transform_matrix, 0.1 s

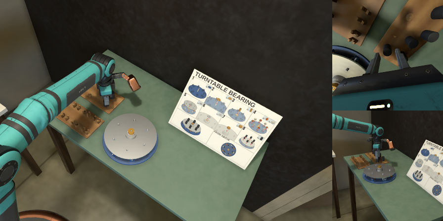R 754 183 863, 0 0 -100, 58 81 0, 43. Camera 246 -393 1847, 53 26 -81, 60 -79 14
matrix: -0.811 0.585 0.004 0.754 0.585 0.811 -0.003 0.183 -0.005 0.000 -1.000 0.863; gripper: 0.043

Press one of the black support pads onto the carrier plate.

matrix: -0.811 0.585 0.005 0.754 0.585 0.811 -0.003 0.182 -0.005 0.001 -1.000 0.845
